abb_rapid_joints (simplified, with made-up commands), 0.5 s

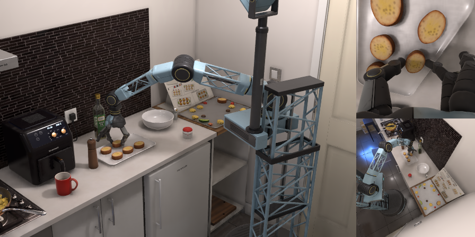R joints -61 68 -19 58 21 57 1, 600 697 47, 0 0 -100, 76 65 1, 47, tips 0 -38 175, 30 110 168, 0 33 178, -30 111 167. Torso joints 655. Camera -1778 1578 1354, 80 -43 -42, -48 -88 0
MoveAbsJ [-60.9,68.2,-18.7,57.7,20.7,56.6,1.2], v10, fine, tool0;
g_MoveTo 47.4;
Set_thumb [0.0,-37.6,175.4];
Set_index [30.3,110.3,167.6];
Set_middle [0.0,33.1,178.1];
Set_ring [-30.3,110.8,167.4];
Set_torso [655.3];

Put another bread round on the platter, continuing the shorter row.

MoveAbsJ [-60.6,69.3,-18.5,56.7,20.7,56.5,1.3], v20, fine, tool0;
g_MoveTo 31.8;
Set_thumb [0.0,-35.3,175.0];
Set_middle [0.0,29.1,177.1];
Set_ring [-30.3,110.9,167.3];
